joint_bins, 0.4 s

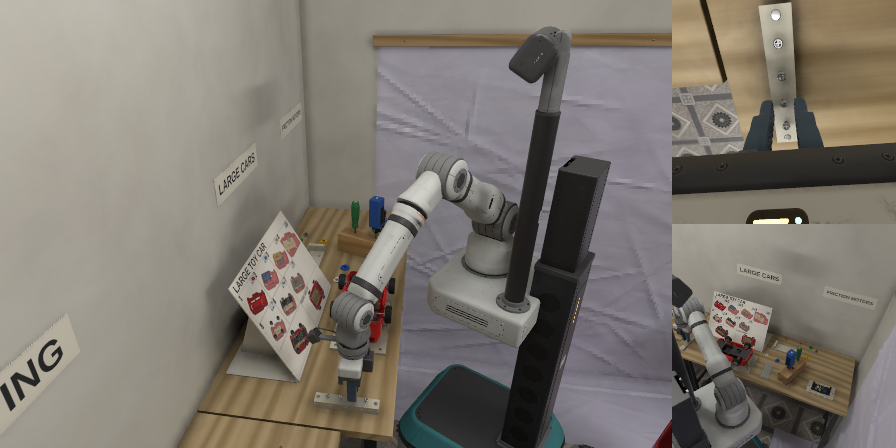R joints -87 49 80 0 50 57, 92 645 50, 0 0 -100, 50 -86 0, 20. Torso joints 482. Camera -390 1251 867, 58 -68 -45, -76 -64 -2

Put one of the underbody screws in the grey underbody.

128 131 128 128 125 128 46 128
